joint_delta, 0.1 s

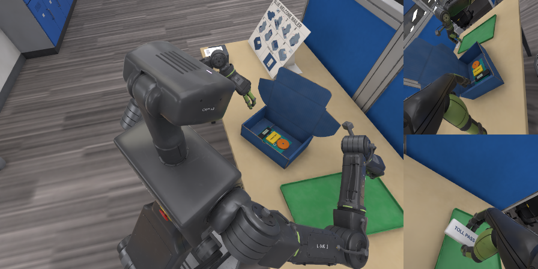R joints 45 36 -38 89 16 -95 69, 576 -332 872, 1 -1 -100, 71 -71 1, 35, tips 15 20 124, 24 70 126, 6 70 125, -10 43 56, -22 42 51. L joints 43 44 -31 99 82 -81 -49, 493 201 927, 17 0 -99, -17 98 -3, 96, tips 15 12 123, 23 -106 124, 6 -106 125, -10 -40 66, -22 -39 60. Torso joints 412. Base. Camera -75 -252 1664, 34 48 -81, 75 -66 -7

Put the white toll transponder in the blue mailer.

R485503492604520457485485t501515497i499491498m500493498r500500500l500500500 L501500500499500500500500t500500500i500500500m500500500r500500500l501500500 B500500500
